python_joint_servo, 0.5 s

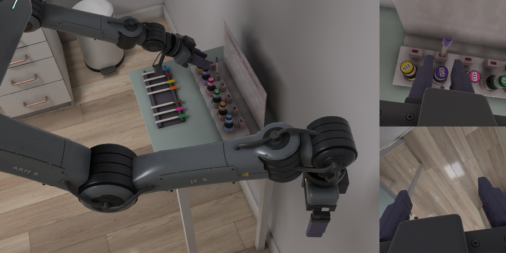R joints 41 -4 -5 62 2 -103 5, 640 -178 356, 0 0 -100, 0 -100 0, 94. L joints -23 13 11 87 -1 -23 22, 389 460 120, 66 26 -71, 35 -94 -1, 27. Torso joints 786. Base. Camera 492 -605 1162, -10 60 -79, 100 7 -7
right.servo_j([0.709, -0.072, -0.095, 1.089, 0.035, -1.801, 0.085])
right.gripper.move(0.094)
left.servo_j([-0.402, 0.229, 0.196, 1.523, -0.016, -0.406, 0.382])
left.gripper.move(0.027)
torso.move(0.786)
base.move(0.000, 0.000, 0.000)

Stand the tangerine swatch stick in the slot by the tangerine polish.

left.servo_j([-0.360, 0.264, 0.269, 1.503, -0.331, -0.780, 0.520])
left.gripper.move(0.021)
